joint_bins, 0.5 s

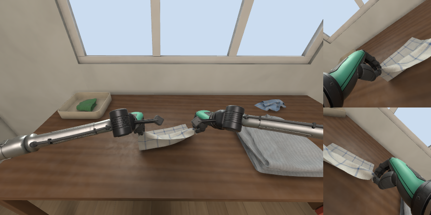R joints 91 58 -104 112 40 -46 69, 540 -157 939, 14 10 -99, 97 16 16, 0, tips 16 41 122, 21 56 124, 4 56 124, -13 52 122, -28 54 109. L joints 72 45 -82 115 29 -73 80, 521 86 948, 16 -7 -98, -99 -5 -15, 0, tips 16 -41 123, 21 -54 125, 4 -54 125, -13 -49 122, -28 -52 109. Torso joints 297. Base. Head 0 32. Camera 122 0 1368, 81 0 -59, 0 -100 0

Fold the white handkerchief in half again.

143 151 142 159 133 119 129 0 128 128 128 128 128 128 128 128 128 128 128 128 128 128 128 142 148 143 152 142 138 113 1 128 128 128 128 128 128 128 128 128 128 128 128 128 128 128 128 128 128 128 128 128
